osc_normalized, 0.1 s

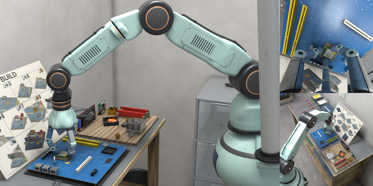R 543 234 38, -2 0 -100, 9 100 0, 29, tips 0 -20 145, 22 9 147, -22 10 146. Base. Camera 3 1193 605, 27 -91 -32, -96 -28 0

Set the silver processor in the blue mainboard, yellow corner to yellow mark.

[0.000, -0.001, -0.004, 0.000, 0.000, 0.000, 0.80, 0.000, 0.000, 0.000, 0.000, 0.000, 0.000, 0.000, 0.000, 0.000, 0.000, 0.000, 0.000]
